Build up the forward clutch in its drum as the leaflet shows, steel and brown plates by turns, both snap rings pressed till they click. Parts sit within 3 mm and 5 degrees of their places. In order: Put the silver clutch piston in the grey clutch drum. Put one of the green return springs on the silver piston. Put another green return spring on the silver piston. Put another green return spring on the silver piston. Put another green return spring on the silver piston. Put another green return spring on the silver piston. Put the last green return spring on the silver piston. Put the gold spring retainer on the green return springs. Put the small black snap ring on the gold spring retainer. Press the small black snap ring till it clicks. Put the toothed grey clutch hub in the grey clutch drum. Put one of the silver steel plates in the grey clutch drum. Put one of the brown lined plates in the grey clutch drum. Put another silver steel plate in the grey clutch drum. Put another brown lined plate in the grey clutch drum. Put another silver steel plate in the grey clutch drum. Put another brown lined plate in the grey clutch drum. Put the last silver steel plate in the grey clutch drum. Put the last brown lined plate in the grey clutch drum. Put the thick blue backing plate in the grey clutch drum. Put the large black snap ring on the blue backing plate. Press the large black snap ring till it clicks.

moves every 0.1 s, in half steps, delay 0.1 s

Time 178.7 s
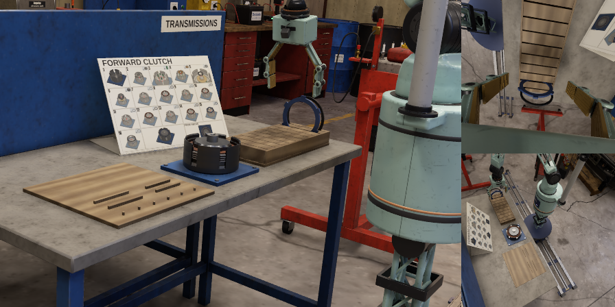C516 R559596779508599513419499558156e575399743

R520498527489500505500
R517498527490500507500
R525500534490500507500
R536504548490500507500
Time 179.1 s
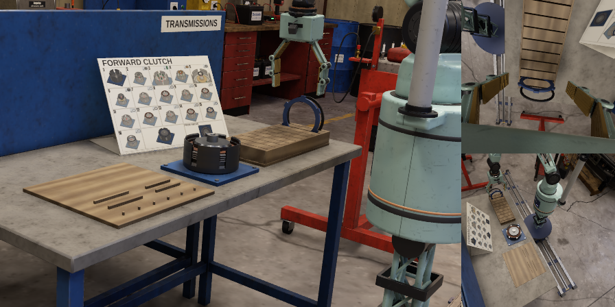C516 R564596785504600505419500558156e583400750

R537508554490500507500
R530516540
R515518521
R505514506
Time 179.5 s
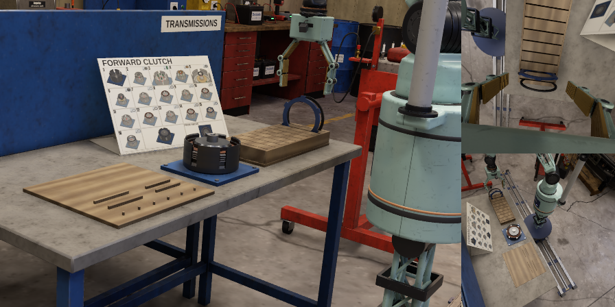C516 R570598795499600499419500558156e590403759

R501506502
hold
R500500500
hold
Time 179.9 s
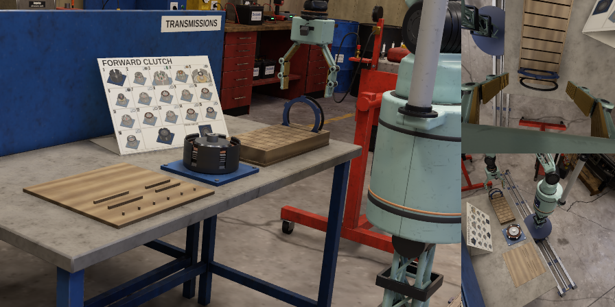C516 R571599795500600500419500558156e589404759

hold
R499520498
R499544498
R499572498
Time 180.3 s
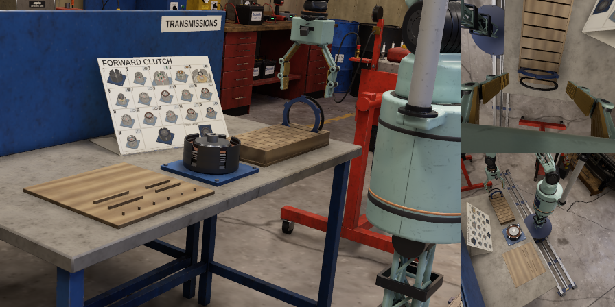C516 R571602795500600500419500558156e587407762

R499582498
R500578500
R500566500
R502546499
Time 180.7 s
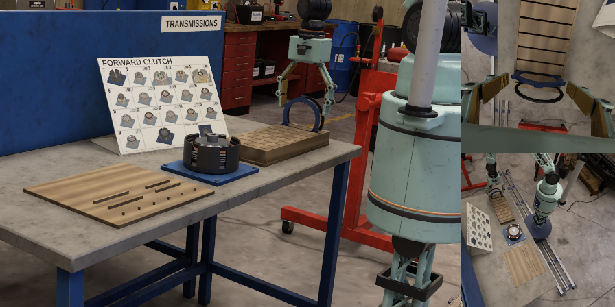C516 R570618795500600499419501558156e581419774

R500530497
R500514500
R500504500
hold
